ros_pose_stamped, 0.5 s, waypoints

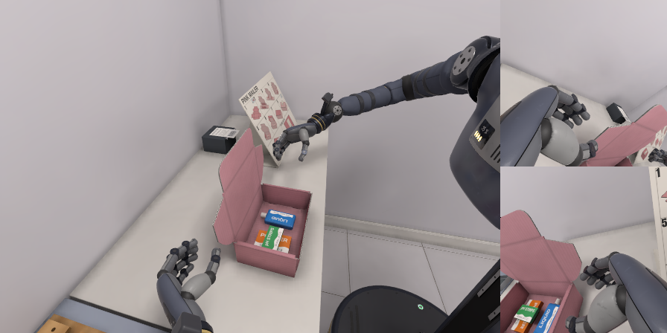R 489 -191 138, 5 86 -51, 100 -5 0, 57, tips 15 11 125, 21 83 126, 4 83 126, -12 83 122, -27 85 109. L 589 220 167, -6 -99 -14, -100 7 0, 31, tips 15 -24 124, 21 -70 125, 4 -70 125, -13 -70 122, -27 -72 109. Base. Camera 413 461 543, 25 -79 -56, -96 -28 -4
right_pose: {position: {x: 0.4894, y: -0.1913, z: 0.1384}, orientation: {x: -0.629, y: -0.599, z: -0.360, w: 0.340}}
right_gripper: {position: 0.0575}
right_thumb: {thumb_x: 0.0150, thumb_y: 0.0105, thumb_z: 0.1247}
right_index: {index_x: 0.0207, index_y: 0.0826, index_z: 0.1259}
right_middle: {middle_x: 0.0038, middle_y: 0.0834, middle_z: 0.1257}
right_ring: {ring_x: -0.0124, ring_y: 0.0830, ring_z: 0.1219}
right_little: {little_x: -0.0273, little_y: 0.0854, little_z: 0.1089}
left_pose: {position: {x: 0.5890, y: 0.2204, z: 0.1669}, orientation: {x: 0.515, y: -0.551, z: 0.450, w: 0.479}}
left_gripper: {position: 0.0314}
left_thumb: {thumb_x: 0.0152, thumb_y: -0.0235, thumb_z: 0.1240}
left_index: {index_x: 0.0211, index_y: -0.0698, index_z: 0.1253}
left_middle: {middle_x: 0.0041, middle_y: -0.0700, middle_z: 0.1249}
left_ring: {ring_x: -0.0126, ring_y: -0.0703, ring_z: 0.1216}
left_little: {little_x: -0.0273, little_y: -0.0723, little_z: 0.1093}
base: {forward: 0.0000, left: 0.0000, turn_left: 0.000}

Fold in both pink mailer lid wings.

right_pose: {position: {x: 0.5532, y: -0.2034, z: 0.1628}, orientation: {x: -0.558, y: -0.533, z: -0.460, w: 0.439}}
right_gripper: {position: 0.0574}
right_thumb: {thumb_x: 0.0152, thumb_y: 0.0100, thumb_z: 0.1247}
right_index: {index_x: 0.0207, index_y: 0.0825, index_z: 0.1259}
right_ring: {ring_x: -0.0124, ring_y: 0.0832, ring_z: 0.1220}
right_little: {little_x: -0.0271, little_y: 0.0848, little_z: 0.1089}
left_pose: {position: {x: 0.5889, y: 0.2203, z: 0.1666}, orientation: {x: 0.515, y: -0.551, z: 0.450, w: 0.479}}
left_gripper: {position: 0.0311}
left_thumb: {thumb_x: 0.0153, thumb_y: -0.0234, thumb_z: 0.1240}
left_index: {index_x: 0.0211, index_y: -0.0702, index_z: 0.1252}
left_middle: {middle_x: 0.0041, middle_y: -0.0694, middle_z: 0.1254}
left_ring: {ring_x: -0.0127, ring_y: -0.0701, ring_z: 0.1217}
left_little: {little_x: -0.0274, little_y: -0.0722, little_z: 0.1093}
